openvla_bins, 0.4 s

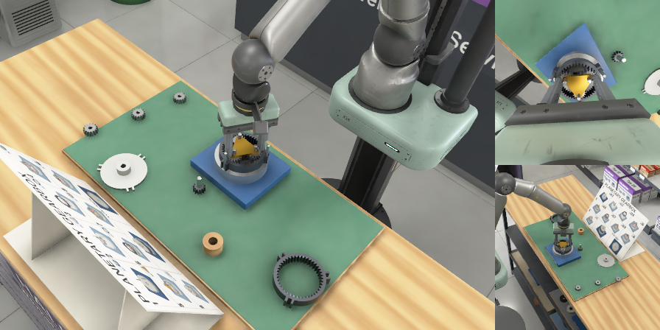R -5 -38 1033, -7 64 77, -95 18 -24, 61. Camera 866, 8 -64 -76

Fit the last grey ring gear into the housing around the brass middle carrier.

134 106 90 127 131 132 141
